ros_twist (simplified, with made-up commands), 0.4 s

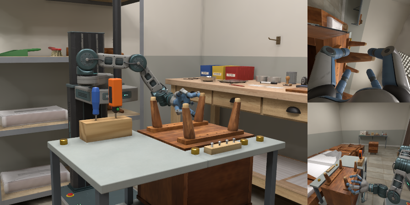R 642 208 87, 100 -1 0, -1 -54 84, 76, tips 0 -48 157, 47 0 157, 0 48 158, -48 0 157. Base. Camera 1787 -778 321, -83 54 -15, 55 84 0

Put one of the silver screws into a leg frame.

twist: {linear: {x: -0.033, y: -0.057, z: 0.012}, angular: {x: -0.43, y: 0.34, z: 0.30}}
gripper: {position: 0.076}
thumb: {thumb_x: 0.000, thumb_y: 0.000, thumb_z: 0.000}
index: {index_x: 0.000, index_y: 0.000, index_z: 0.000}
middle: {middle_x: 0.000, middle_y: 0.000, middle_z: 0.000}
ring: {ring_x: 0.000, ring_y: 0.000, ring_z: 0.000}
cmd_vel: {linear: {x: 0.000, y: 0.000}, angular: {z: 0.000}}
